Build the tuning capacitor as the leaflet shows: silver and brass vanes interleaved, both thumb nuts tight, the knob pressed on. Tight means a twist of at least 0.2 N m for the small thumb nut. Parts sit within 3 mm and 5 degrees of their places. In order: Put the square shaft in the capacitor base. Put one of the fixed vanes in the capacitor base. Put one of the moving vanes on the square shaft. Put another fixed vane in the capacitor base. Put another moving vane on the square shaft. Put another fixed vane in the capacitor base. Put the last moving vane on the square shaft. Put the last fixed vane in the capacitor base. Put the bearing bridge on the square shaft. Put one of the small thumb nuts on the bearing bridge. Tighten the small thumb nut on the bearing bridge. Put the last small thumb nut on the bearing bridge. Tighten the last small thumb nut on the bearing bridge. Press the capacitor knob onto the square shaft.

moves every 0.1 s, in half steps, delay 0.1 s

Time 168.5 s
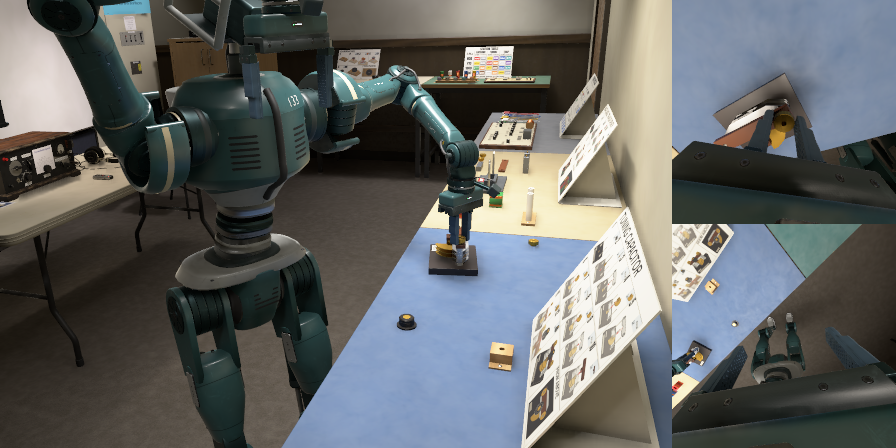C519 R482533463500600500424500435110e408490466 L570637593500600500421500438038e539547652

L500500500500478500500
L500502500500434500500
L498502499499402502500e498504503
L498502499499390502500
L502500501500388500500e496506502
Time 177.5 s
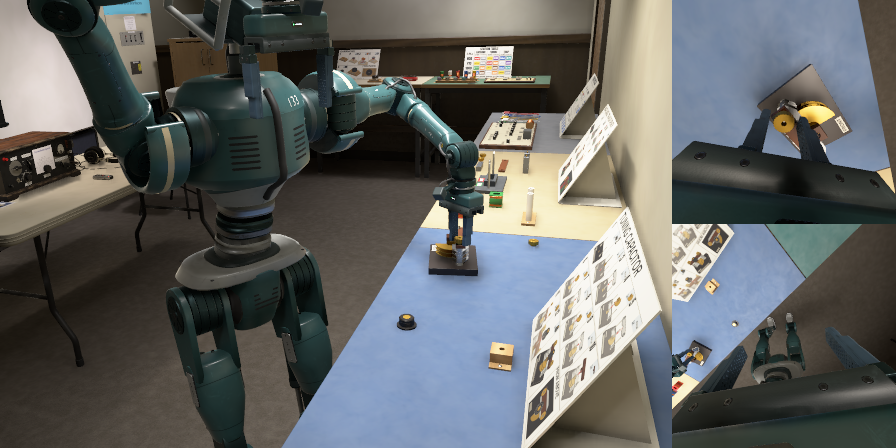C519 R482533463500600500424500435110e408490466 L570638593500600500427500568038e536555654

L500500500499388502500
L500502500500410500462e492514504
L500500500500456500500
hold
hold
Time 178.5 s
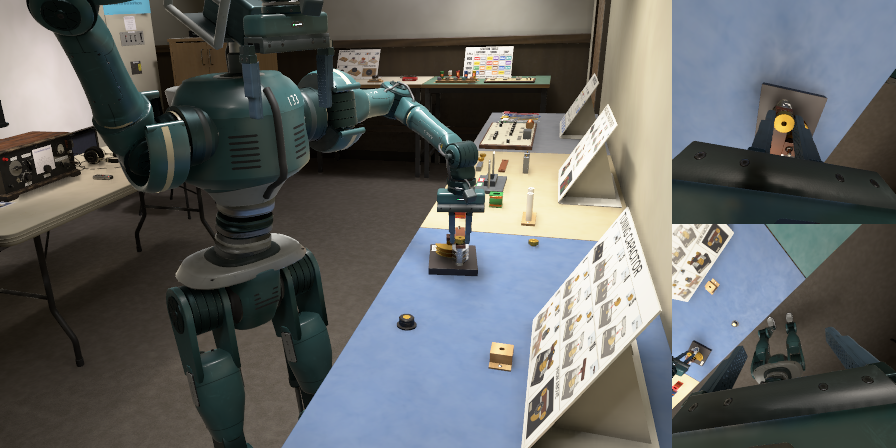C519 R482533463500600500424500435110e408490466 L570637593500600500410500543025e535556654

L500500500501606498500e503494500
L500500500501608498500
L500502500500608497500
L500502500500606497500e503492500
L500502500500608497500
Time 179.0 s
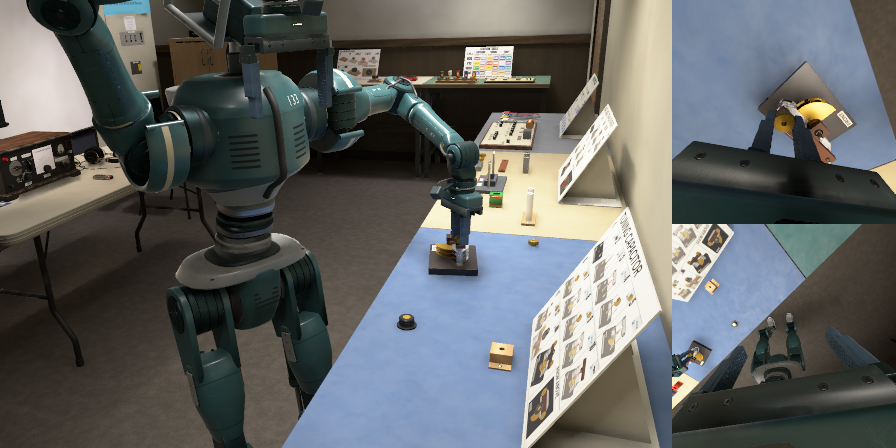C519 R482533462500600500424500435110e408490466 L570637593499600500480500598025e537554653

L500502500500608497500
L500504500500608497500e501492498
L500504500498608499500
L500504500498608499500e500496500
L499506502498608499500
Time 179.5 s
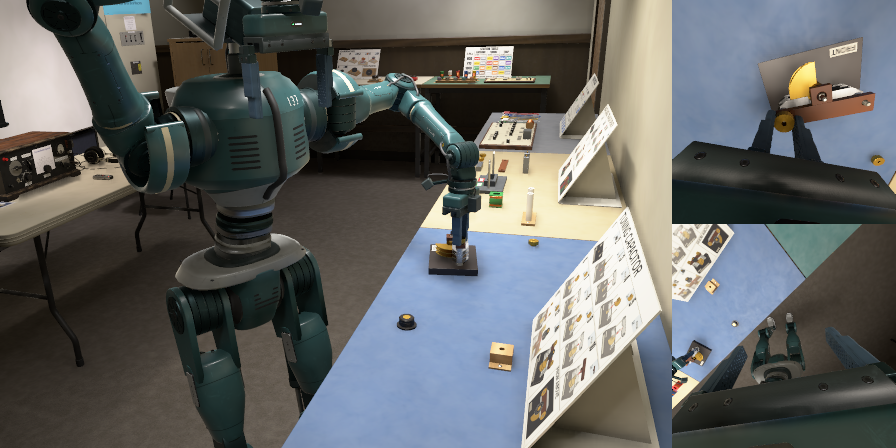C519 R482533462500600500424500435110e408490466 L570637593500600501581500559025e538552653

L499506502498606499500
L499506502498606499500e503498500
L500506500498608499500
L500506500500608497500
L500506500500608497500e501498498
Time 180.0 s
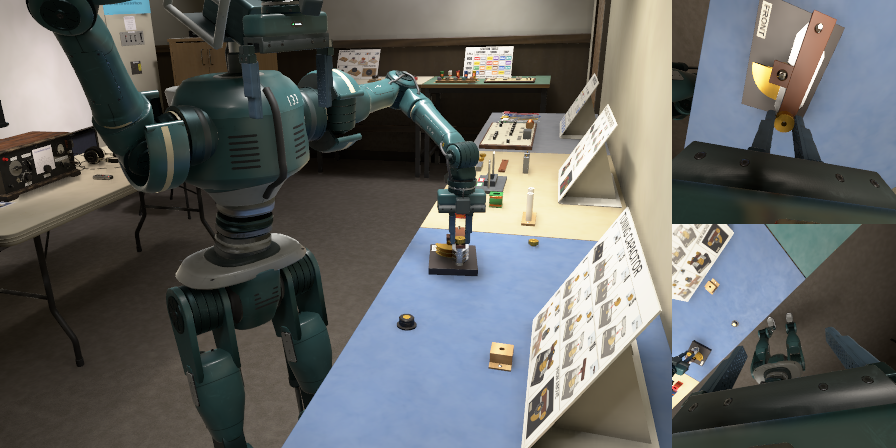C519 R482533463500600500424500435110e408490466 L570637593500600500596500471025e539550652

L500506500498600499500
L500506500498584499500
L500506500498574499500
L500506500498570499500
L500506500498556499500
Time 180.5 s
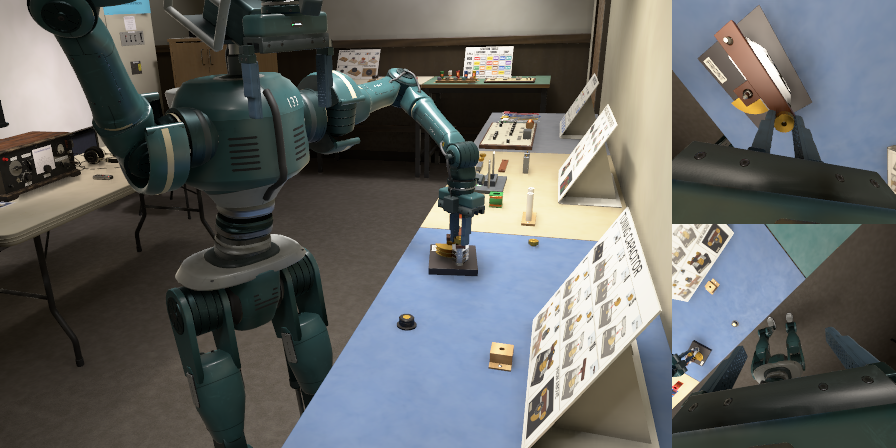C519 R482533463500600500424500435110e408491466 L570637593499600500546501411025e539548652

L500506500498528499500
hold
hold
L500506500498528499500e498504503
L500506500498558499500
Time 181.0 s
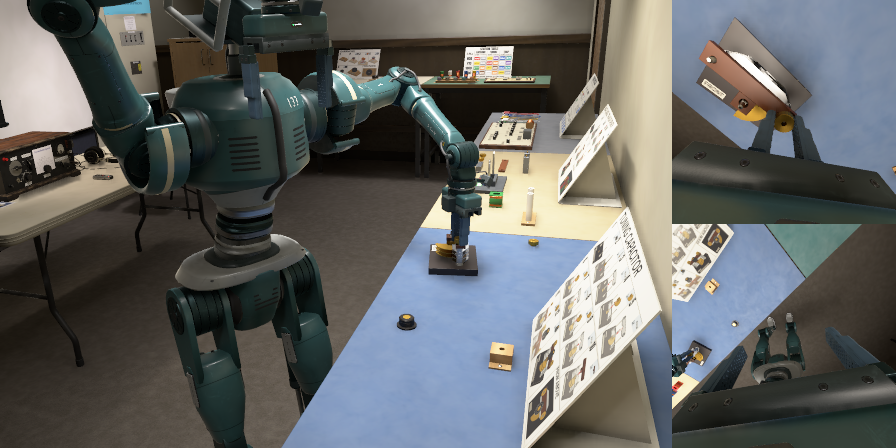C519 R482532463500600500424500435110e408490466 L570638593499600500526501403025e539548652

L500506500498566499500
L500506500498562499500
L500506500498540499500
L500506500498516499500
hold
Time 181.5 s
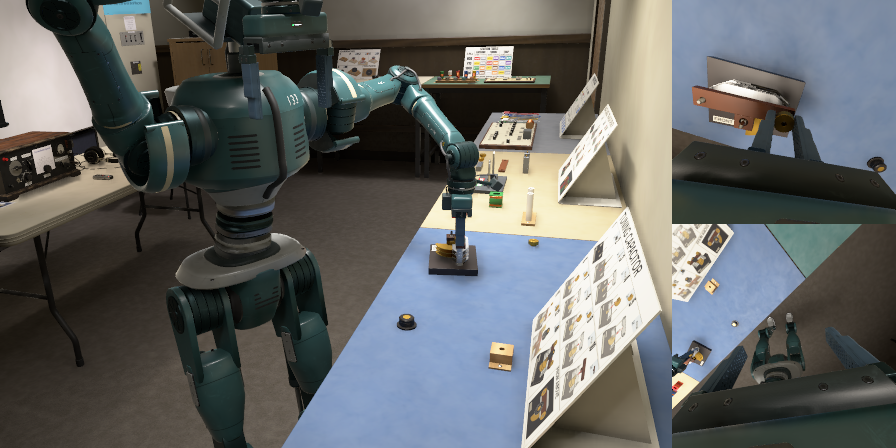C519 R482533463500600500424500435110e408490466 L570638593500600500483500401025e540547651

hold
L500500500500500500500
hold
hold
hold
L500500500500500500516
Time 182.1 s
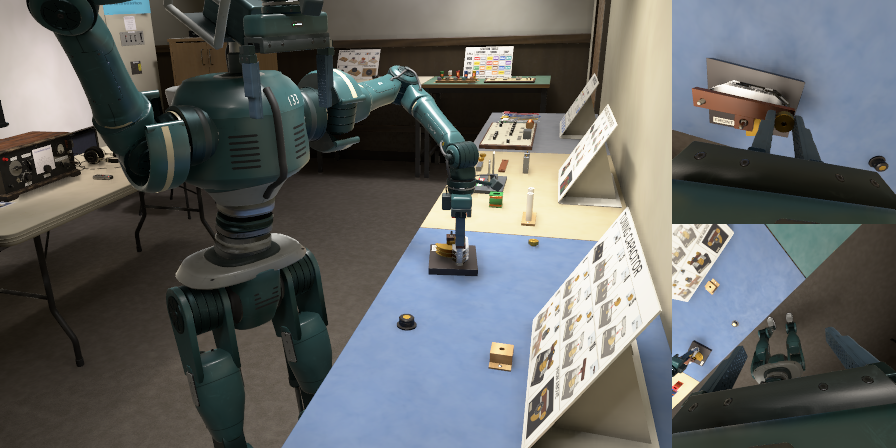C519 R482533463500600500424500435110e408490466 L570638593500600500483500401025e540547651

hold
hold
hold
L502494501
L503476502500498500500
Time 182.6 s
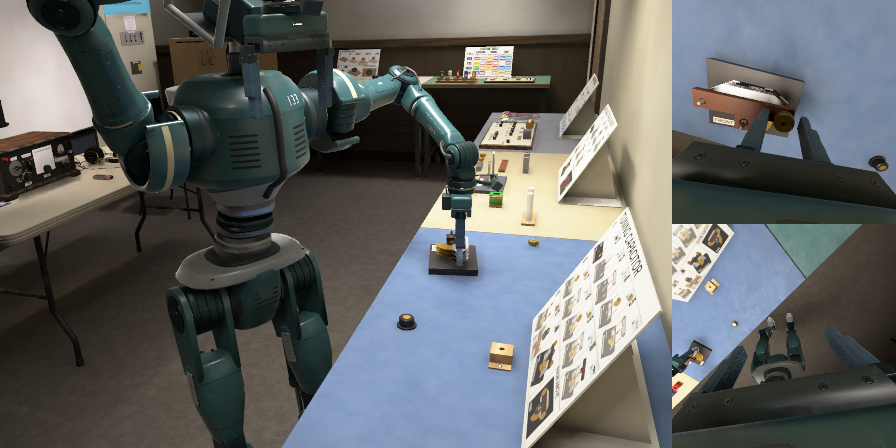C519 R482533463500600500424500435110e408490466 L570636593500600500483500401041e539547652

L516470509500484500507
L544486527500452500500
L571508545500426500500
L584520551499416502500e513512492
L586526552499414502500e517514490
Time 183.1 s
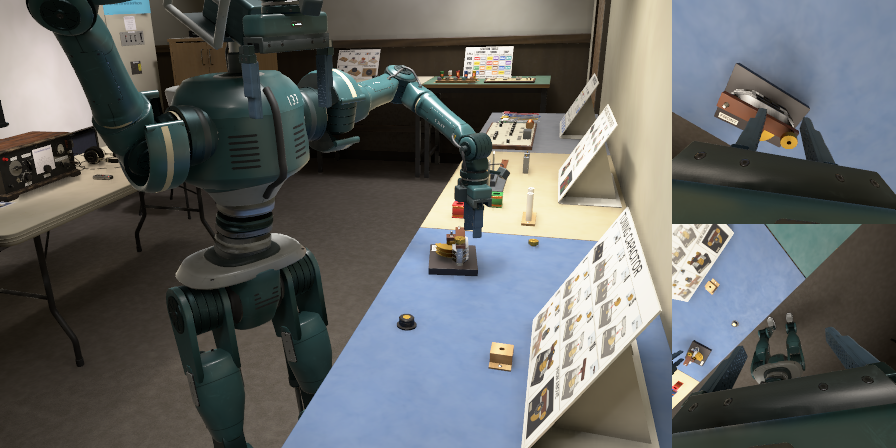C519 R482533463500600500424500435110e408490466 L586636604499600500540500408048e539548652

L583528553500416500500e523510485
L583528553501416498500e530510480
L583528553500414500500e536512474
L586528552500414500500e542512466
L584528554500414500500e546512457
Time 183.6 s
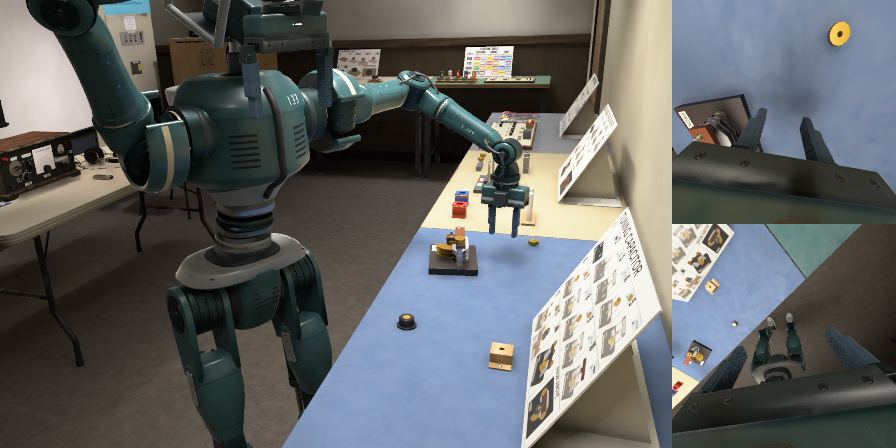C519 R482533463500600500424500435110e408490466 L607643617499600500592500460048e548551645

L581528552500416500500e546514450
L577528551502420501500
L567526544502430501500
L552520533501448498500
L537514524501464498500
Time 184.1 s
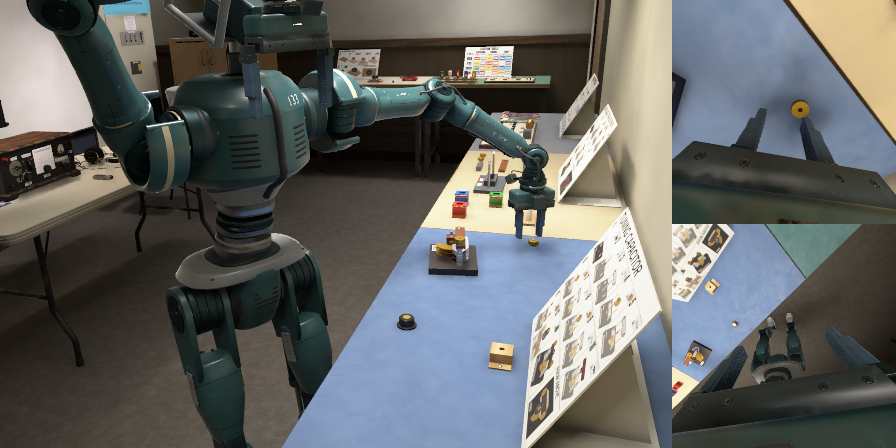C519 R482533463500600500424500435110e408490466 L626649630500600500596500528048e561556629

L521508515500478500500
L511504505500490500500
L504502501501496498500
hold
hold
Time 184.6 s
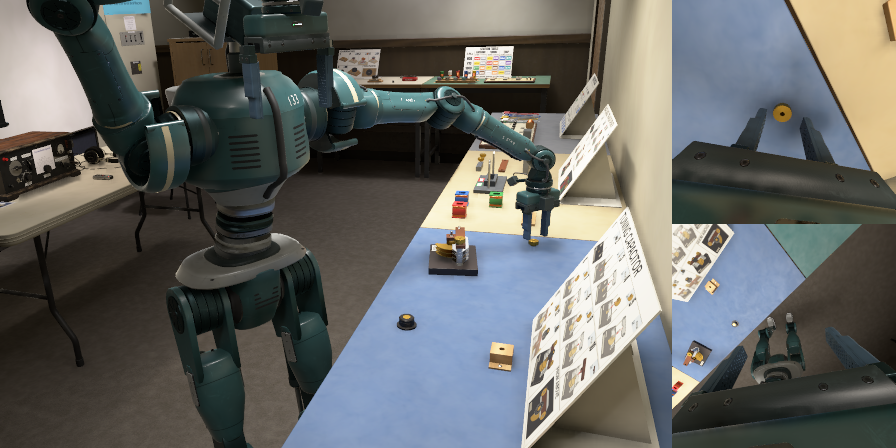C519 R482533463500600500424500435110e408490466 L629650632500600500592500539048e564559625

hold
hold
L496514502
L493526502
L496528502
L499522502
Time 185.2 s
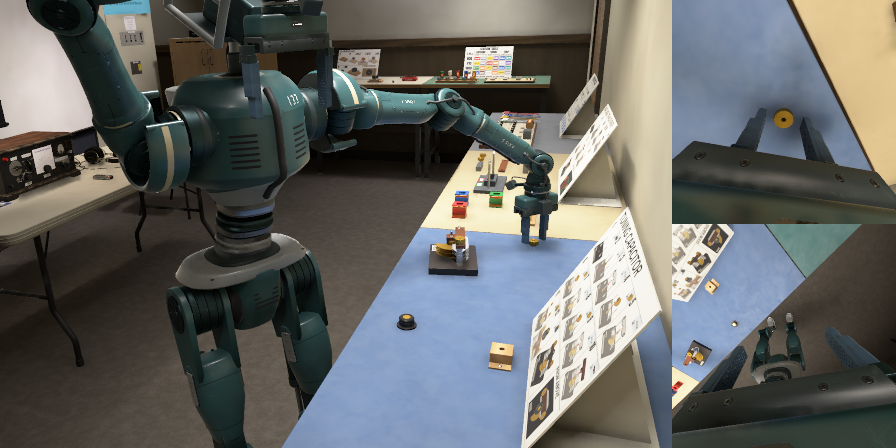C519 R482533463500600500424500435110e408490466 L628655632500600500592500539048e564561624

L499512502
hold
hold
L500500500500500500460
L500500500500500500460
L500500500500500500460
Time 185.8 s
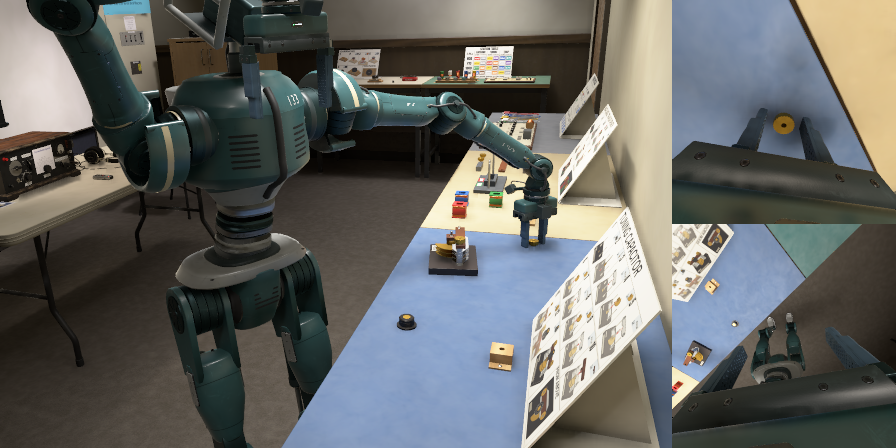C519 R482533463500600500424500435110e408490466 L628656632500600500592500538033e565562623

L500500500500500500463
hold
hold
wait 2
L500496500
L500488500
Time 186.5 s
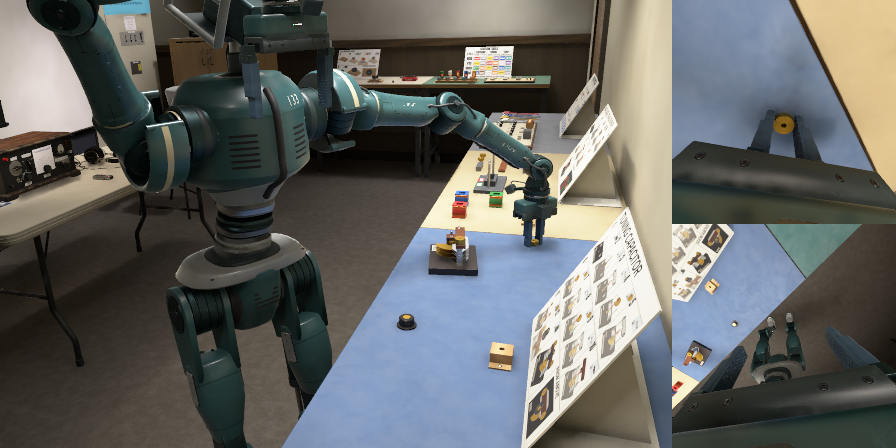C519 R482533463500600500424500435110e408490466 L628656632500600500592500538026e565562623

L498472499500498500500
L492456497499492502500
L467448491500466503500
L443446483500442503500
L428444480499428502500
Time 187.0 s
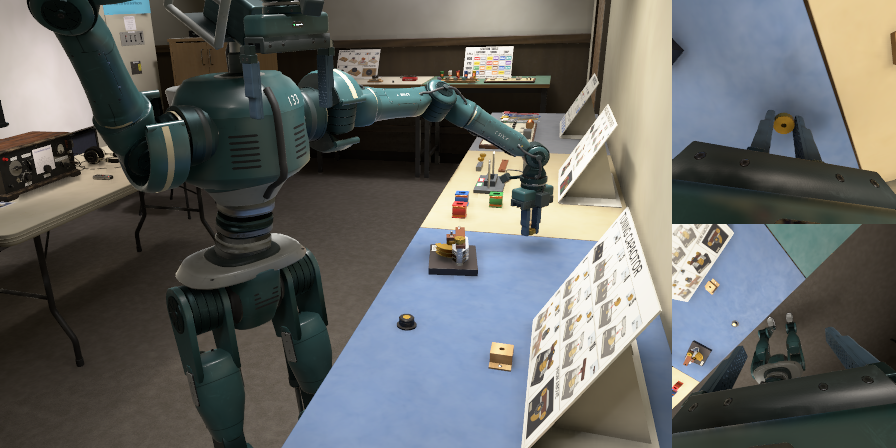C519 R482533463500600500424500435110e408490466 L621645630500600500580500560026e556554636

L419444478499418502500e424482581
L418452477499416502500e426488565
L418462477500414503500e436486547
L416472476499414504500e443484538
L416482476498414503500e444484533
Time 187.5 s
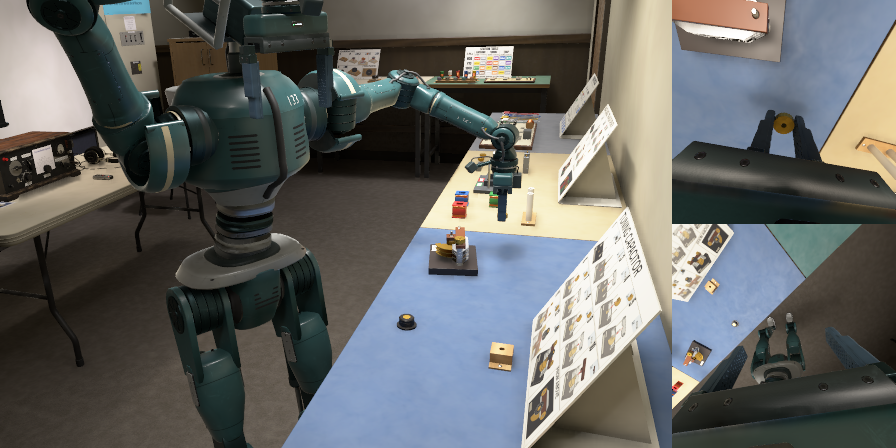C519 R482533463500600500424500435110e408490466 L599633624501600500513500599026e537549653

L415492478499414504500e451486526
L415500478499416504500e455488521
L424506479500422503500
L433508481500430503500
L447506484499444502500
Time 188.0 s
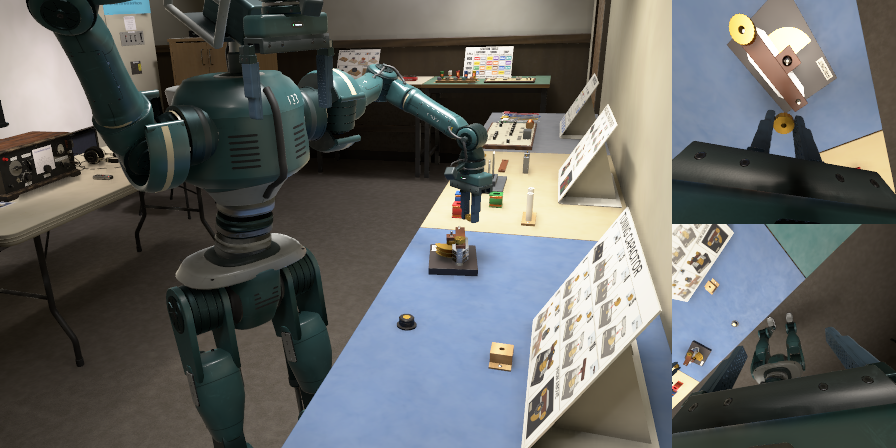C519 R482533463500600500424500435110e408490466 L578633617500600500441500581026e525545659

L461504489499460502500e480500507
L475502494499474502500
L486502495500484500500
L494500498
hold
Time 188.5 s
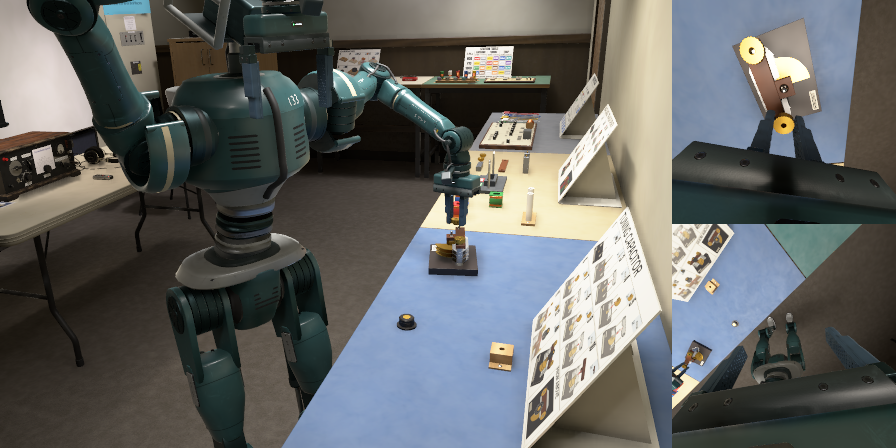C519 R482533463500600500424500435110e408490466 L571633615500600500424501565026e521545660

hold
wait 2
L507504508
L511506515503500500500
L514506518
L513506517503500500500
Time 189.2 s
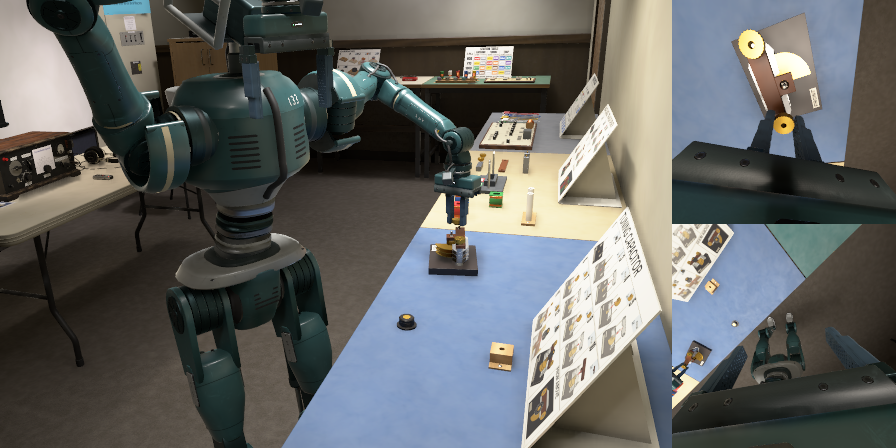C519 R482533463500600500424500435110e408490466 L573634618501600501424500565026e522545660

L507506510
L503504502
L500504500
L500504500
L500504500
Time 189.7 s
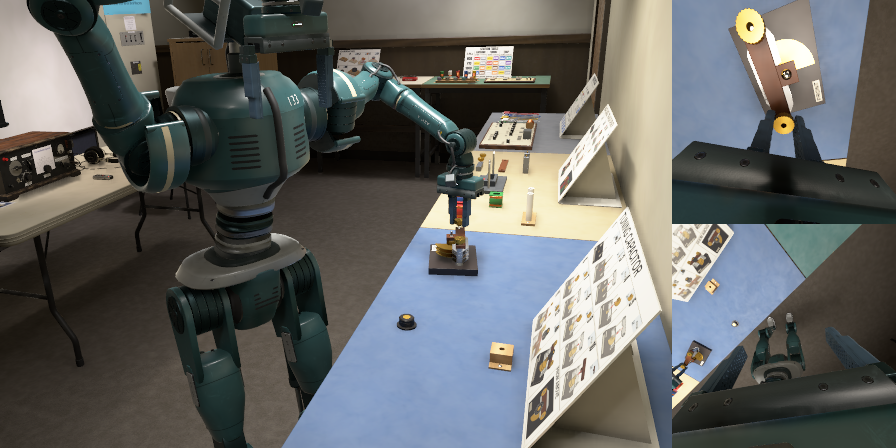C519 R482533463500600500424500435110e408490466 L574636619501600502424499565026e523545660

L500504500
L500504500
L500504500
L500504500
hold
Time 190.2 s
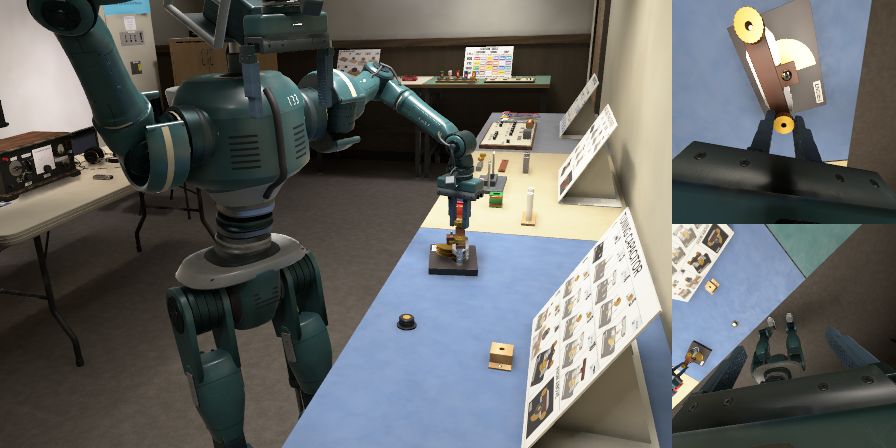C519 R482533463500600500424500435110e408490466 L574637619501600502424499565026e524545659

L500502500
hold
hold
L500502500500546500500e500502500
L499502502502592501500
L499502502502606501500e504494498
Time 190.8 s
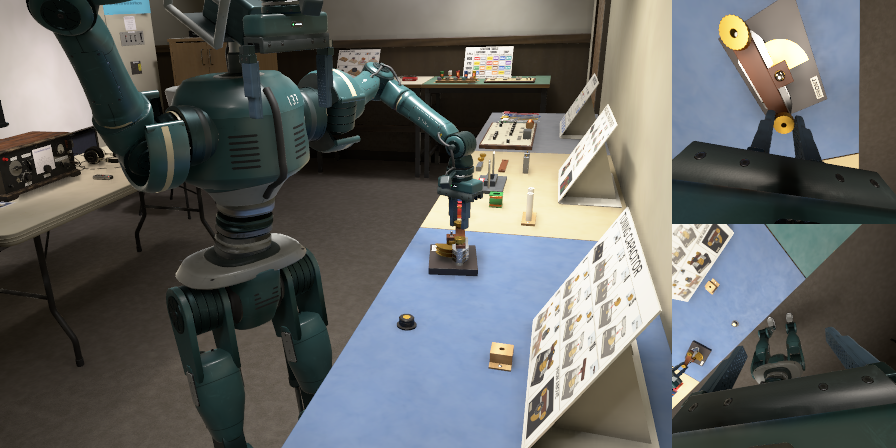C519 R482533463500600500424500435110e408490466 L574637619501600502459499591026e524544659

L499502502502608501500
L499502502502608501500
L499502502502608501500e504494498
L499502502502608501500
L500502503502608501500e504496498
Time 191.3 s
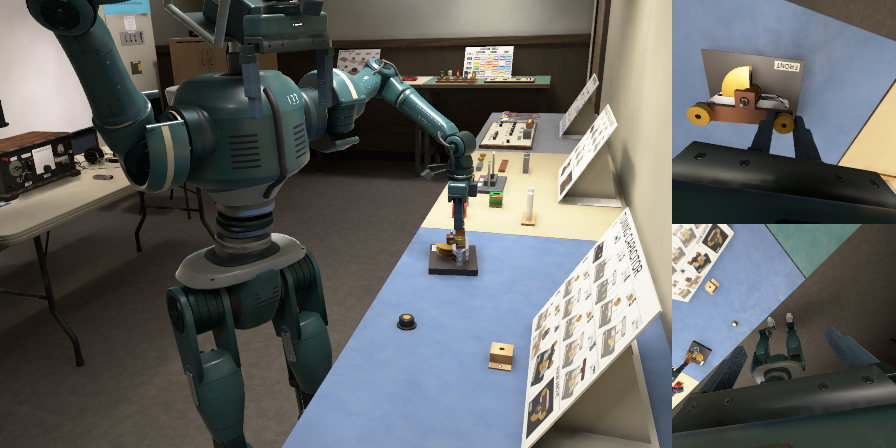C519 R482533463500600500424500435110e408490466 L574637620501600502558498581025e525542659

L502502501502606501500
L502502501502606501500e504496498
L502502501502608501500
L500502500502608501500
L500504500502608501500e508496496
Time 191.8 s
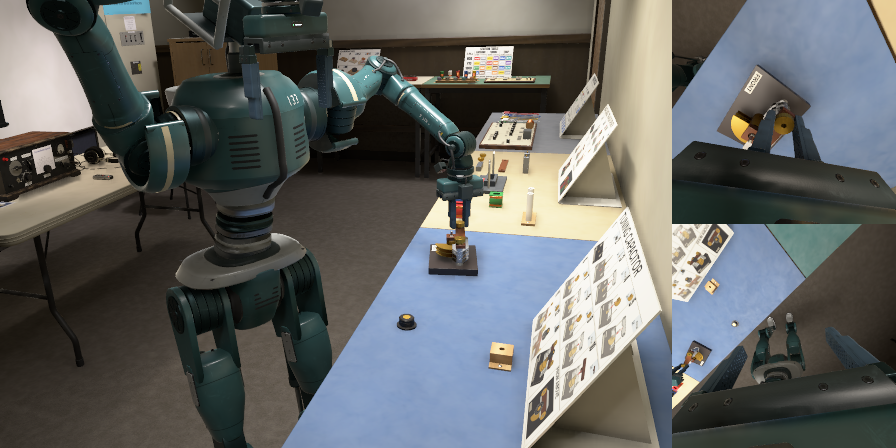C519 R482533463500600500424500435110e408490466 L575637620501600502600499493025e526540658

L500504500502606501500
L500504500502606501500e503498500
L500504500503608500500
L500504500503608500500
L500504500502608501500e504498498
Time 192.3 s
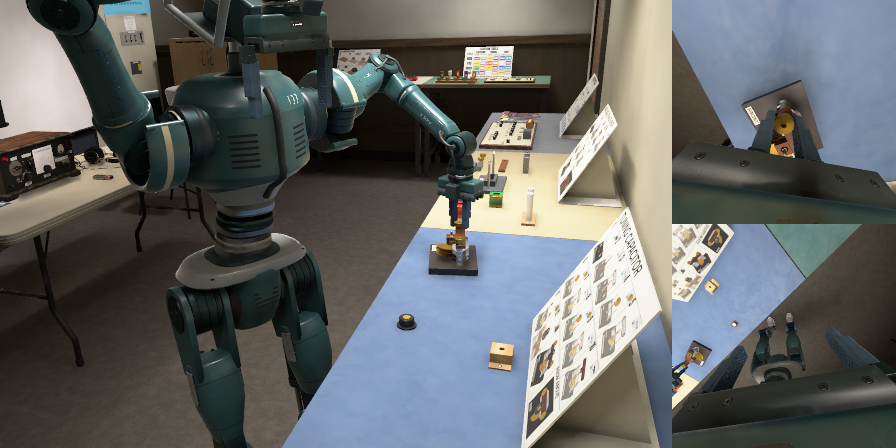C519 R482533463500600500424500435110e408490466 L575637620501600502555501416025e527539657

L498504499502608501500
L498504499502606501500
L498504499502606501500e508498496
L498504499502600501500
L497504500503562500500
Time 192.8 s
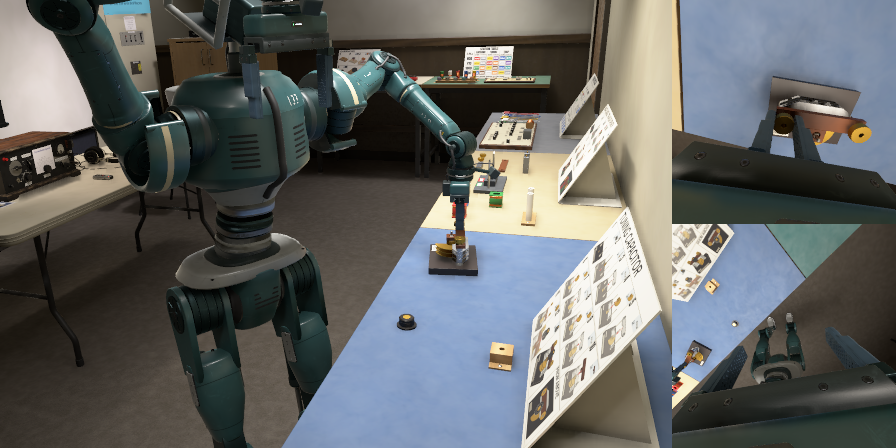C519 R482533463500600500424500435110e408490466 L575637619501600501454501411025e528538657

L499504502503522500500
hold
hold
L500500500500500500500
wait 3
L500500500500500500513
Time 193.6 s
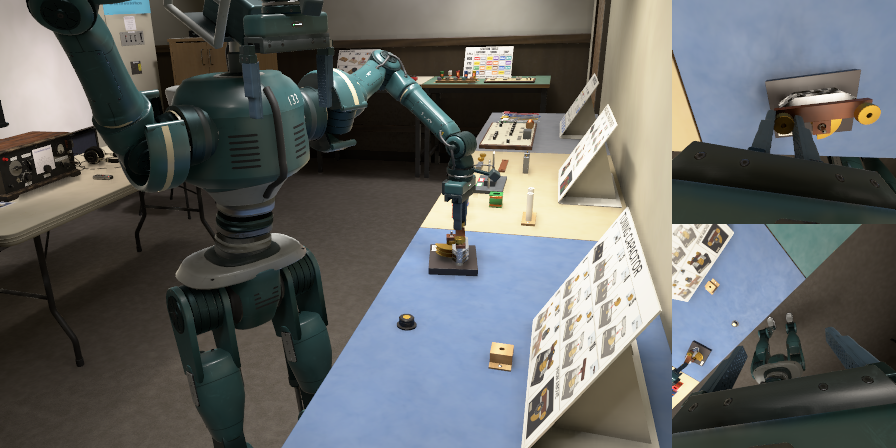C519 R482533463500600500424500435110e408490466 L575637619501600501449501414025e528537657

hold
hold
hold
L500500500500496500500
L500502500502460501500
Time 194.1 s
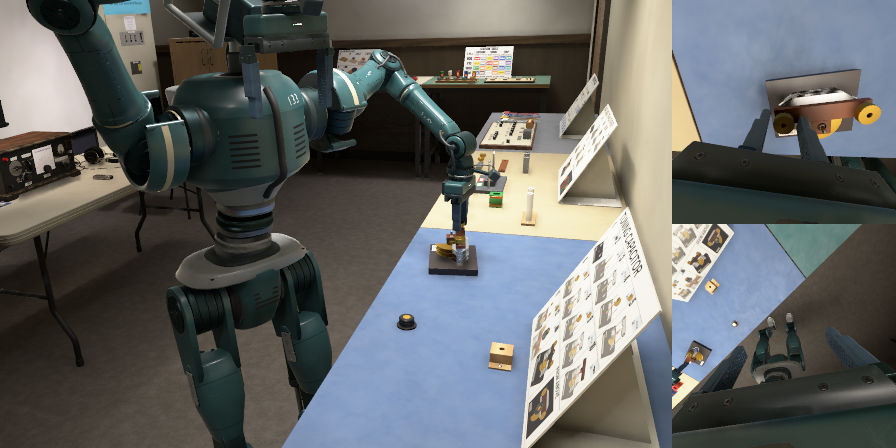C519 R482533463500600500424500435110e408490466 L575637619501600501450501413038e528537657

L499502502502416501500e503504500
L499502502500396500500
L500500500498392499500e496506502
L500500500498390499500
L500500500498388499500e495506504
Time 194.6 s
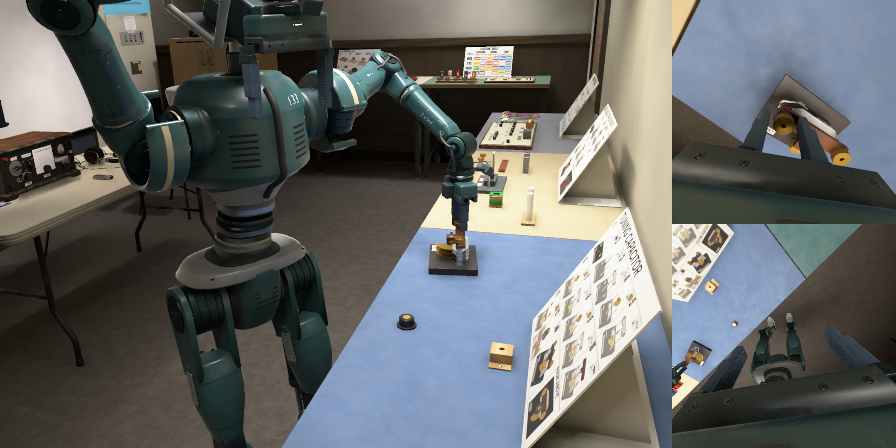C519 R482533463500600500424500435110e408490466 L575637620501600502550501414038e528538657

L500500500499388502500
L500500500499390502500e499506502
L500500500498392499500
L500498500498390499500e496506502
L499498502500390500500
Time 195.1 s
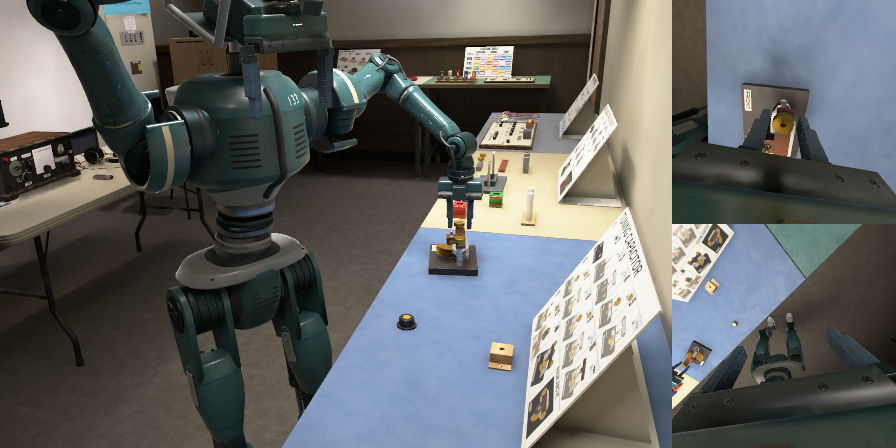C519 R482532463500600500424500435110e408490466 L575637620501600501600500491038e527540658

L499500502500390500500e496506502
L498500499499390502500
L501498498497390500500e496508502
L500500500500388500500
L500500500500390500500e495508504
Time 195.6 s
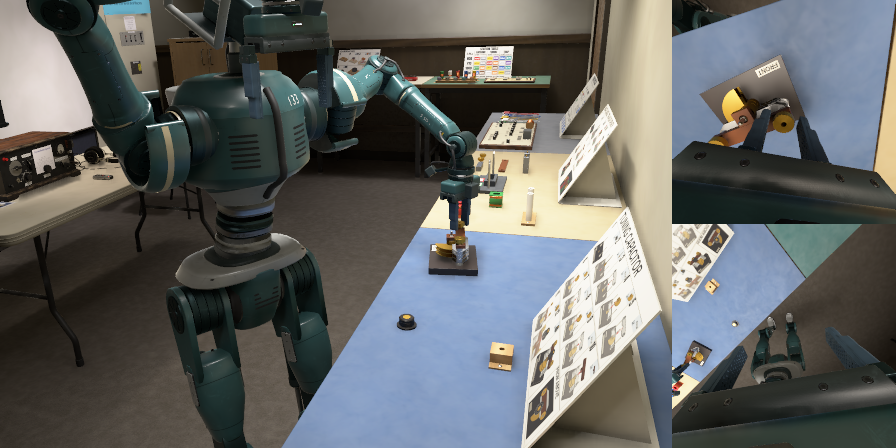C519 R482532463500600500424500435110e408490466 L575637620500600501548499588038e526541658

L500500500500390500500
L500500500499390502500e495508504
L500500500499390502500
L500500500500388500500e496508502
L500500500500390500500
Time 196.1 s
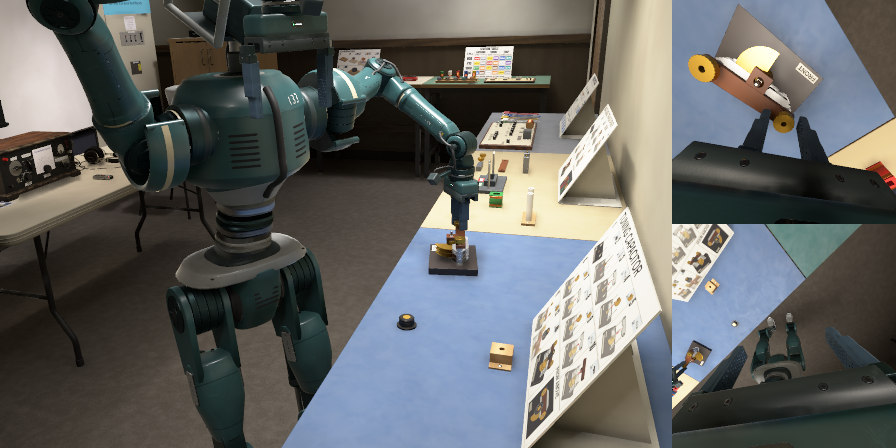C519 R482533463500600500424500435110e408490466 L575637620500600501447500585038e525543659

L500498500499390502500e496506502
L500498500499390502500
L500500500499390502500e496508502
L500500500499390502500
L500500500499392502462e492510504
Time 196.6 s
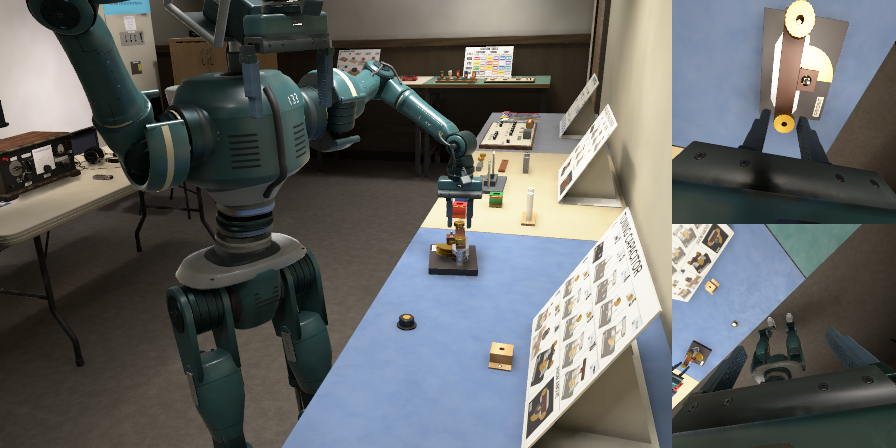C519 R482533463500600500424500435110e408490466 L575637620500600500400500496038e523544659

L500500500500428500500
L500500500500472500500
hold
L500500500500504500500
L500500500500538500500
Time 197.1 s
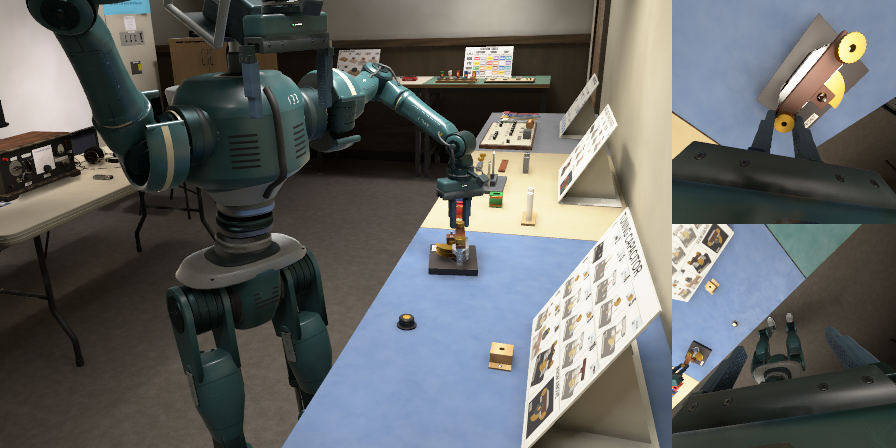C519 R482533463500600500424500435110e408490466 L574637620500600500402500479025e523545660

L500500500500582500500e504496498
L500500500501606498500
L500500500501610498500e504496498
L500500500501612498500
L500500500500610497500
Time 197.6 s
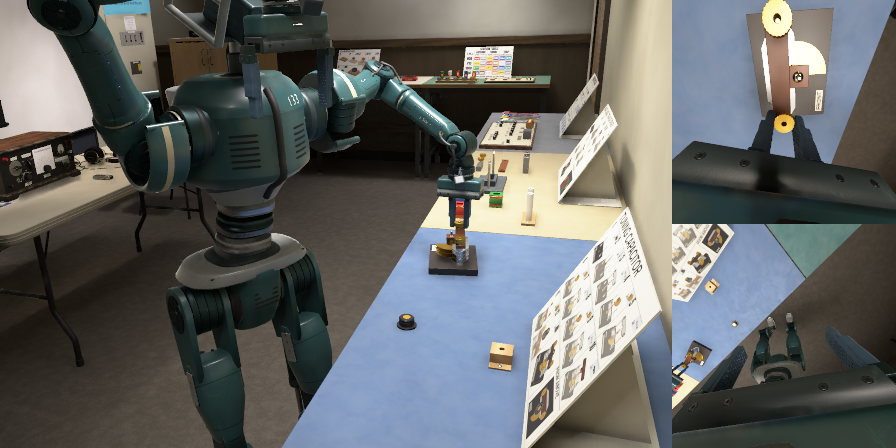C519 R482533463500600500424500435110e408490466 L575637620499600500430499571025e524544659

L500500500500610497500e500494500
L500500500500610497500
L500500500500612497500e500496500
L500500500498610496500
L499500502498610496500
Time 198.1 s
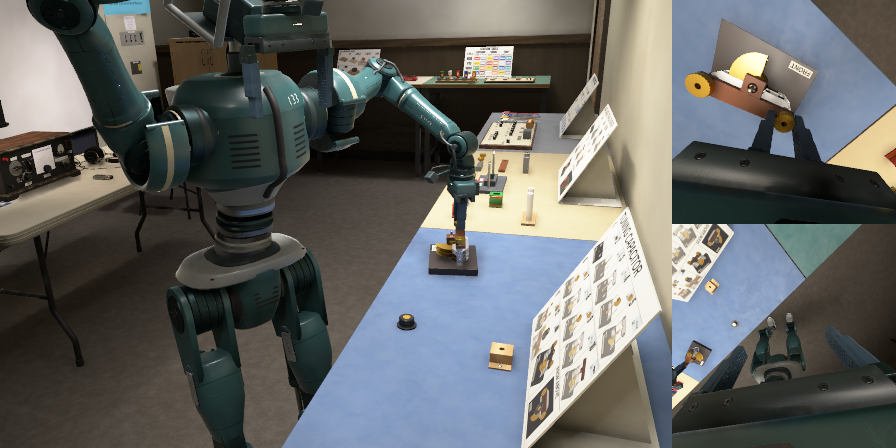C519 R482533463500600500424500435110e408490466 L575637619499600500517500599025e525542658

L499500502500610497500e497496500
L499500502500612497500
L499500502500610497500e501498498
L499500502501610498500
L499500502501612498500e500496500
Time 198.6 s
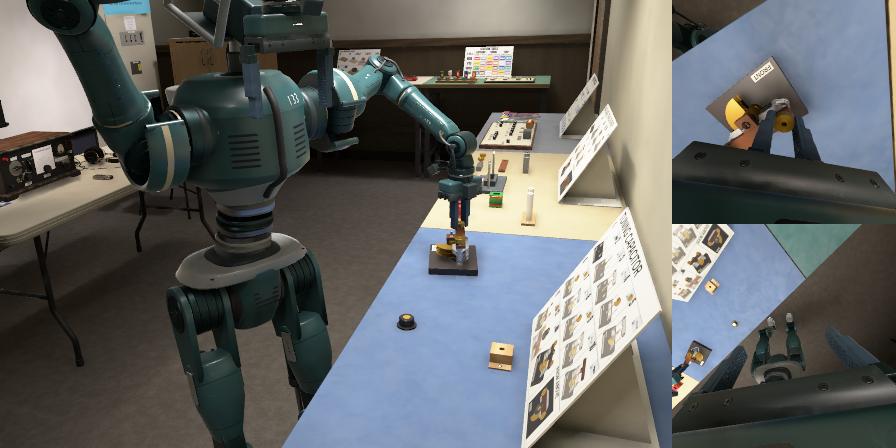C519 R482533463500600500424500435110e408489466 L575637619500600500594500534025e526540658

L499500502500610497500
L499500502500610497500
L500502503500610497500e501496498
L500502503500612497500
L500502503500612497500e500498500
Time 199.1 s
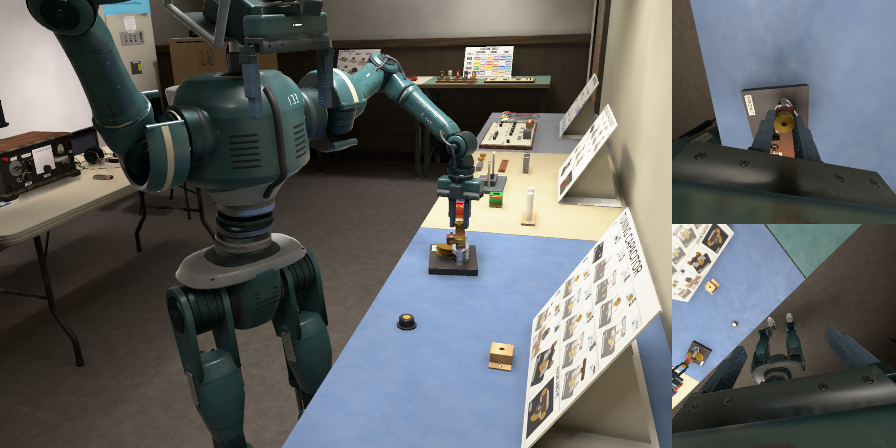C519 R482533462500600500424500435110e408490466 L574637619499600500568501427025e527539657

L502502501500610497500
L502502501500608497500e500498500
L502502501498610496500
L500502500498610496500e497498500
L500502500500608497500
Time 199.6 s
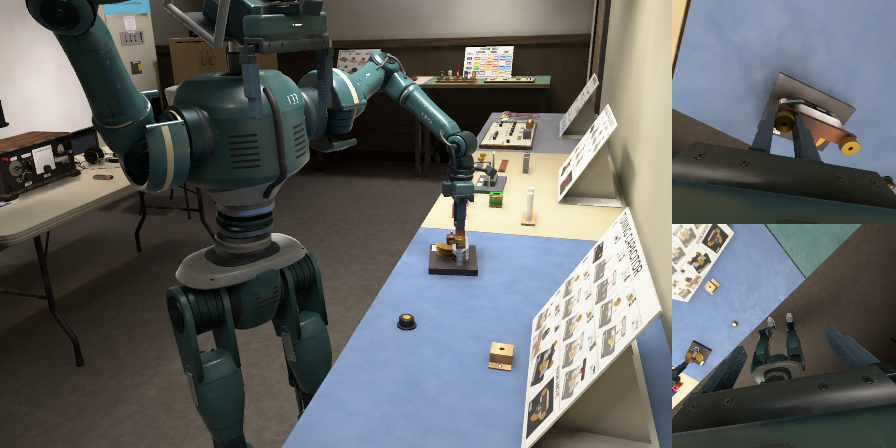C519 R482533462500600500424500435110e408490466 L574637620500600500480500402025e527538657

L500502500500572497500
L500502500498528499500
hold
hold
L500502500500500500513
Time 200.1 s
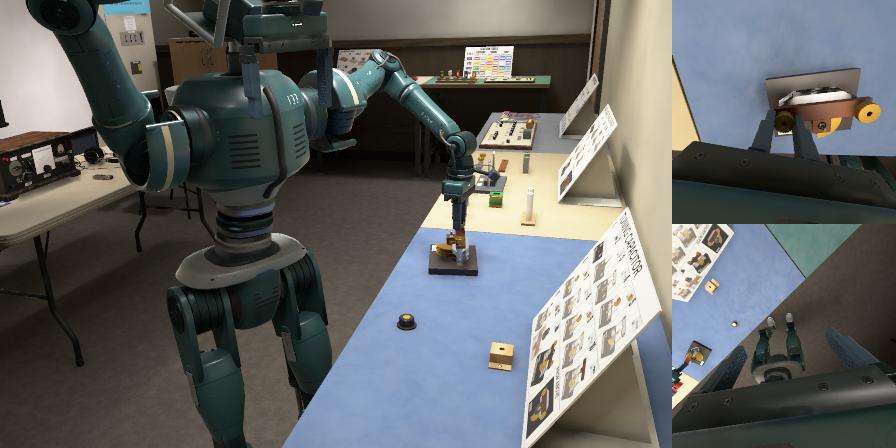C519 R482533463500600500424500435110e408490466 L574637620500600500450500413025e527538657

hold
hold
hold
L501498498498496499500
L500498500500462500500e495504504
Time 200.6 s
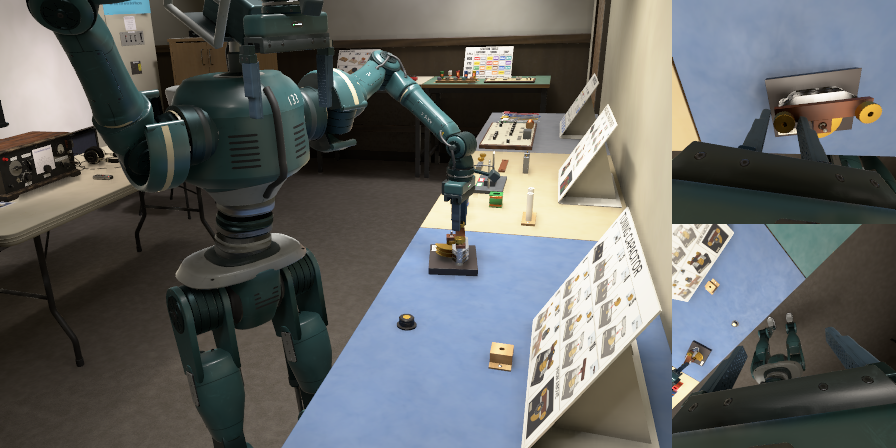C519 R482533463500600500424500435110e408490466 L575637620500600500454500411038e527538657

L500500500500418500500
L500500500499396502500e496504502
L500500500499390502500
L500500500500388503500e499508502
L500500500500390503500
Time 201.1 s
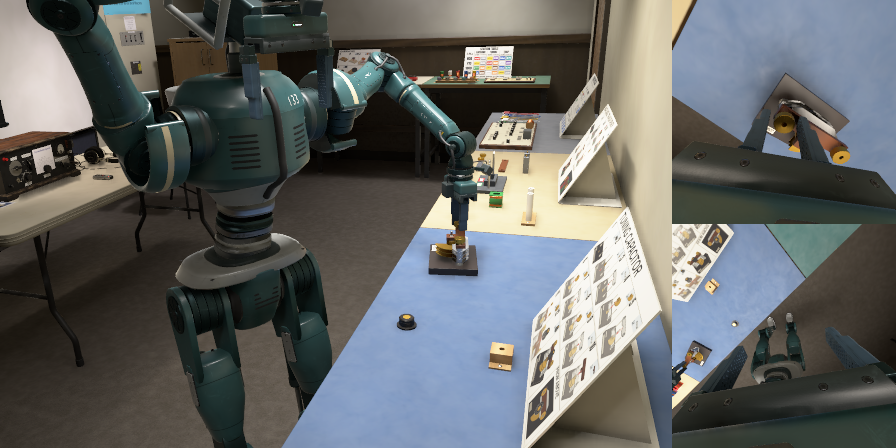C519 R482532463500600500424500435110e408490466 L575637620500600500550500413038e527539657

L500500500500390500500
L500500500500390500500e496504502
L500500500499390502500
L500500500499390502500e495506504
L500498500500390503500
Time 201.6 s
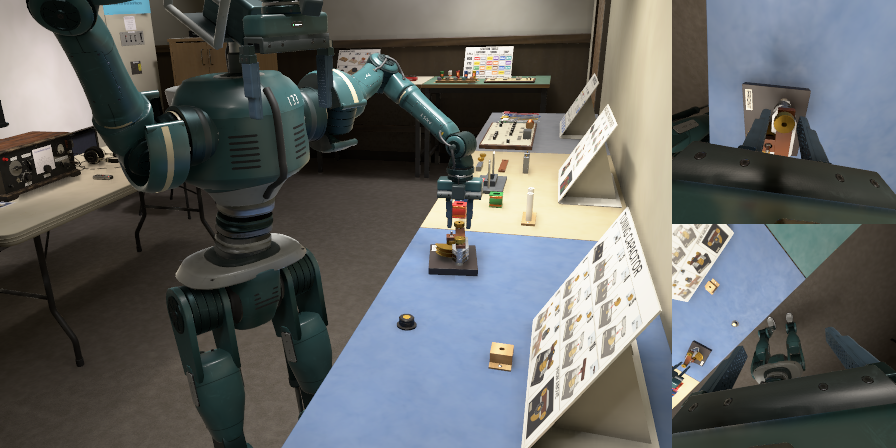C519 R482532463500600500424500435110e408490466 L574637620500600500600500501038e526540658

L500498500500390503500e499506502
L500500500500390500500
L500500500500390500500e496506502
L500500500500390503500
L502500501499388502500e496508502
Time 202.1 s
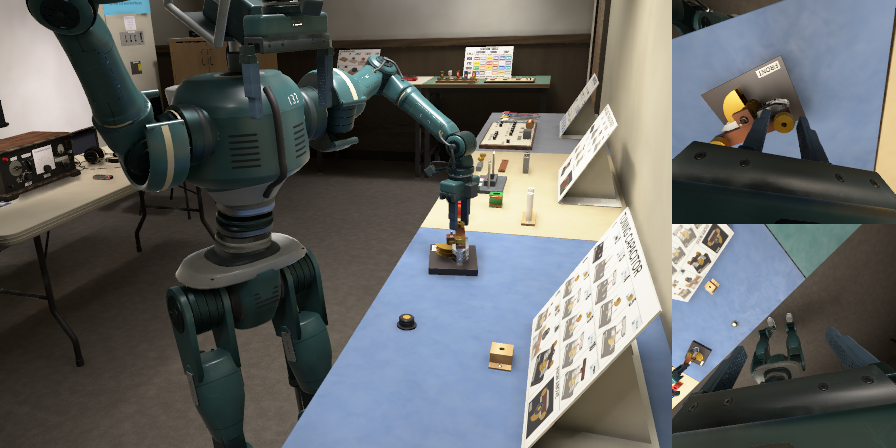C519 R482533463500600500424500435110e408490466 L574637620500600500557500582038e525541658

L500500500500390500500
L500500500502392501500e495506504
L500500500500390503500
L500500500499388502500e496506502
L500500500499390502500
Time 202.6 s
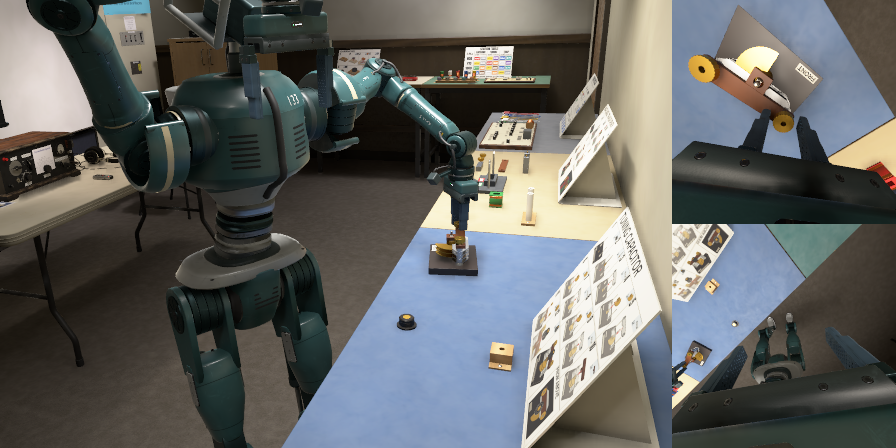C519 R482533463500600500424500435110e408490466 L575637620500600500456500590038e524543659

L500500500499390502500e496508502
L500498500502390501500
L500498500502390501500e495506504
L500500500499390502500
L500502500499392502462e496510502
